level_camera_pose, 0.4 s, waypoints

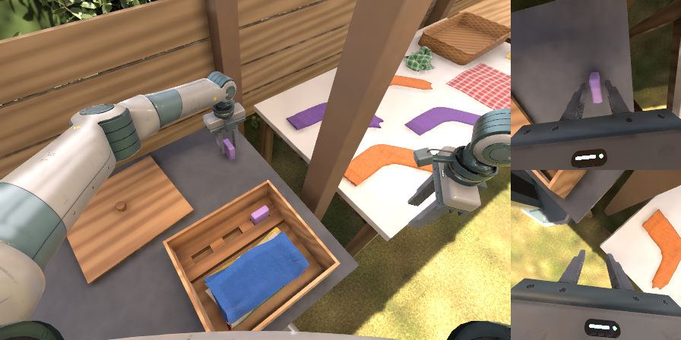R 380 547 266, 0 100 0, 30 0 95, 50. L -99 707 608, 0 100 0, 86 0 52, 43. Base. Head 0 54. Camera 754, 0 81 58, 100 0 0
R595637317500600500530500595050 L475677402500600500586500552043 B500500500 E500500

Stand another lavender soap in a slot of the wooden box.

R595637316 L475677402499600500586501551039 E499500
